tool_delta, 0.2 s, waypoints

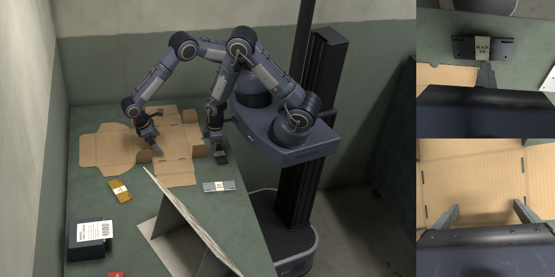R -155 1274 1537, 45 88 13, 19 5 -98, 109. L 71 1266 1490, -1 100 1, 19 1 -98, 0. Base. Camera 1307, 3 63 78, 100 -4 0

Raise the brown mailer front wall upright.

R494502513 L500500500499500499501
